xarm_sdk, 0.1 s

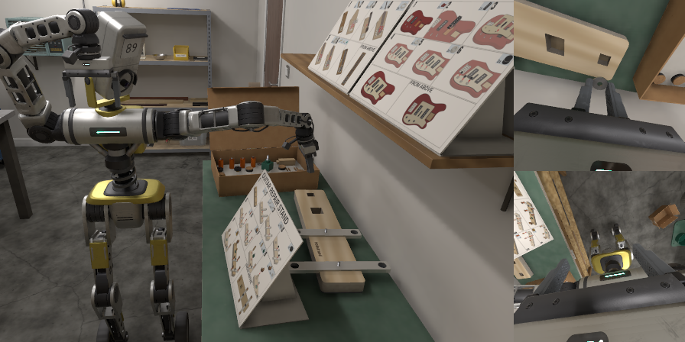R 279 22 512, 0 0 -100, 0 -100 0, 110. L 20 745 173, 0 26 -97, -100 1 0, 24. Base. Camera 1330 331 783, -90 13 -42, 13 99 4
right.set_servo_cartesian([278.6, 21.5, 512.0, -180.0, 0.0, -0.1])
right.set_gripper_position(850)
left.set_servo_cartesian([20.0, 744.8, 173.3, 179.9, 14.8, -90.9])
left.set_gripper_position(184)
base.move(0.0, 0.0, 0.0)

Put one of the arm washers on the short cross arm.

right.set_servo_cartesian([278.4, 21.6, 512.0, -180.0, 0.0, -0.1])
left.set_servo_cartesian([19.8, 744.7, 173.3, 179.9, 14.8, -90.9])
left.set_gripper_position(174)
base.move(59.3, 0.0, 0.0)
